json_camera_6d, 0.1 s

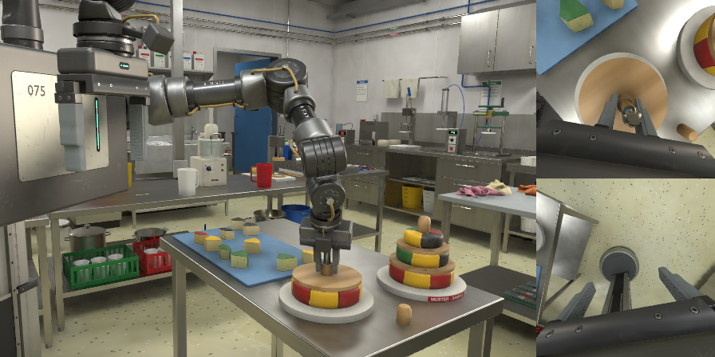R -193 -28 525, -2 99 16, -29 14 -95, 110. L 136 205 992, 9 86 50, 96 6 -27, 28. Base. Camera 439, 2 -99 -15
{"right": {"position": [-0.193, -0.028, 0.525], "rotation": [0.958, 0.059, -0.279, -0.285, 0.144, -0.948], "gripper": 0.110}, "left": {"position": [0.136, 0.205, 0.992], "rotation": [0.267, -0.500, 0.824, 0.960, 0.060, -0.274], "gripper": 0.028}, "base": [0.000, 0.000, 0.000]}

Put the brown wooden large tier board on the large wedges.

{"right": {"position": [-0.193, -0.028, 0.525], "rotation": [0.958, 0.059, -0.280, -0.285, 0.144, -0.948], "gripper": 0.110}, "left": {"position": [0.136, 0.205, 0.992], "rotation": [0.266, -0.500, 0.824, 0.960, 0.059, -0.275], "gripper": 0.052}, "base": [0.000, 0.000, 0.000]}
